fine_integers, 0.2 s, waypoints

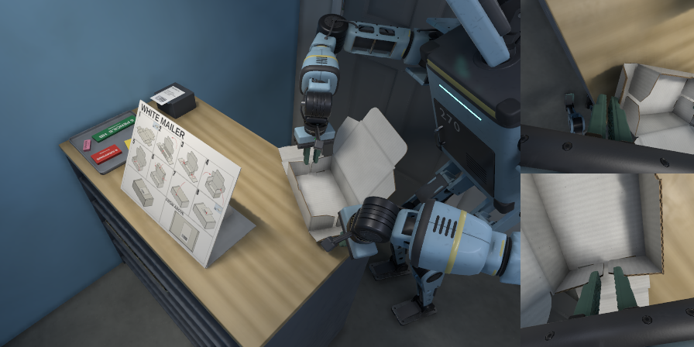R 507 -129 70, 1 -1 -100, 100 -3 1, 20. L 545 196 95, -1 -41 -91, -4 -91 41, 5. Base. Camera 864 635 836, -17 -69 -71, -97 26 -2
50658,-12853,7032,22418,21830,-33,1976,54466,19582,9516,27162,-617,57,541,0,0,0

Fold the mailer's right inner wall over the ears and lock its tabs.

50598,-13021,6066,22443,21928,-191,2279,54979,17141,10798,26803,-582,-62,4241,4,10,3
